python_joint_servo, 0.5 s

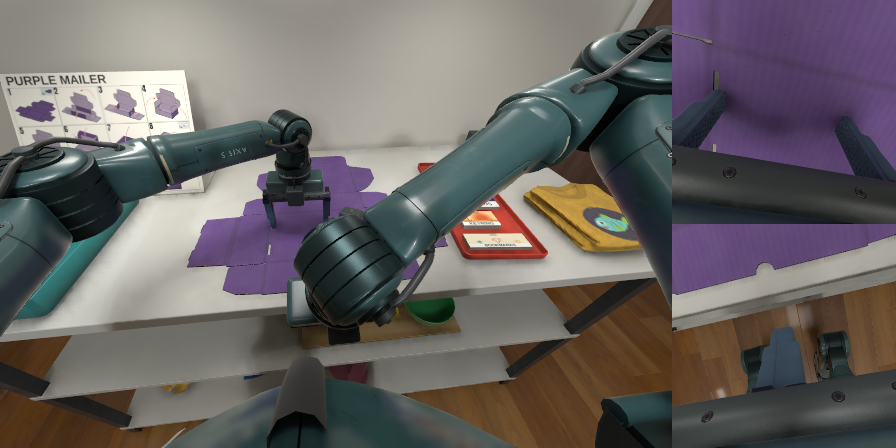R joints 108 16 -99 136 -98 84 -59, 292 -28 854, 35 0 -94, 0 -100 -1, 0. L joints 91 10 -94 65 -88 87 -125, 549 30 815, 2 1 -100, 0 -100 -1, 109. Torso joints 258. Base. Head -6 42. Camera 110 -8 1193, 74 -8 -67, -10 -99 0
right.servo_j([1.893, 0.277, -1.733, 2.379, -1.716, 1.469, -1.028])
right.gripper.move(0.000)
left.servo_j([1.592, 0.168, -1.646, 1.132, -1.542, 1.516, -2.181])
left.gripper.move(0.109)
torso.move(0.258)
base.move(0.000, 0.000, 0.000)
head.move(-0.104, 0.734)

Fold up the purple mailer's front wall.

right.servo_j([1.894, 0.279, -1.731, 2.375, -1.712, 1.469, -1.035])
left.servo_j([1.577, 0.243, -1.670, 1.292, -1.563, 1.504, -2.095])
left.gripper.move(0.110)
torso.move(0.256)
